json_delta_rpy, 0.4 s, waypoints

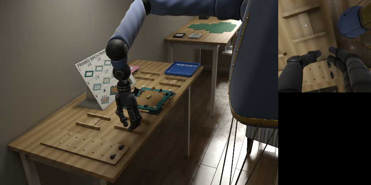R 602 -16 86, -3 -2 -100, -86 50 1, 21, tips 0 -23 176, 15 21 178, -15 20 178. Base. Camera 228 1042 773, 26 -87 -43, -96 -26 -6

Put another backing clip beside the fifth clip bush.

{"arm": {"position": {"x": 19.2, "y": 88.2, "z": -26.2}, "rotation": {"roll": 1.2, "pitch": -0.9, "yaw": -14.0}, "thumb": {"thumb_x": 0.0, "thumb_y": 0.0, "thumb_z": -0.1}, "index": {"index_x": 0.0, "index_y": -0.7, "index_z": 0.5}, "middle": {"middle_x": 0.0, "middle_y": 0.1, "middle_z": 0.0}}, "base": {"forward": 0.0, "left": 0.1, "turn_left": 0.0}}
